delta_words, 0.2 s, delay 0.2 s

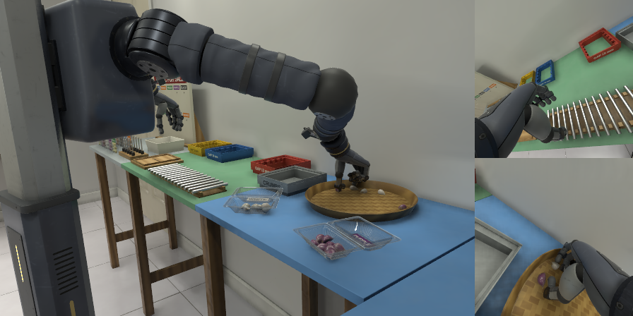R 313 343 1044, 0 100 0, 86 0 51, 19, tips 17 23 106, 17 71 107, 7 43 74, -10 40 66, -22 39 59. L -245 167 1283, 0 100 0, -65 0 -76, 60, tips 15 -10 124, 21 -84 125, 4 -84 125, -12 -85 122, -27 -87 109. Camera 352, -1 22 98, 100 5 0

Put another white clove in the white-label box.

R left 4 down 4 near 10 tipaway 0 open 1t500500500i500500500m500500500r500500500l500500500 L right 0t500500500i500500500m500500500r500500500
